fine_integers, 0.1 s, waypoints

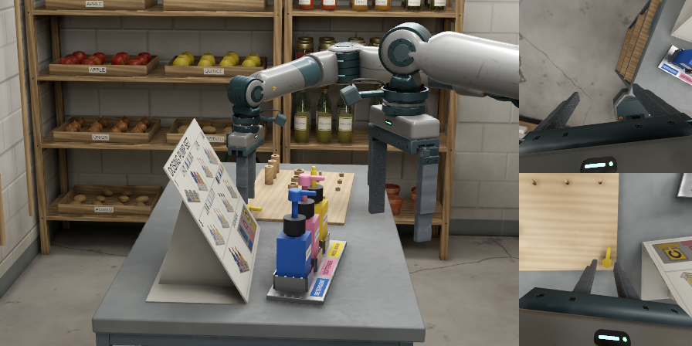R 629 -488 51, 0 0 -100, 63 77 0, 40. L 675 310 254, 0 0 -100, 0 -100 0, 128. Base. Camera 1323 1401 679, -35 -90 -27, -93 36 0
62870,-48842,5122,-10562,-29581,62,4015,67451,31034,25437,-31409,-12,39,12800,0,0,0

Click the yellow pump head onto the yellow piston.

62881,-48619,5193,-10547,-29592,61,4015,67442,31049,25432,-31415,-9,24,12800,17,68,-1
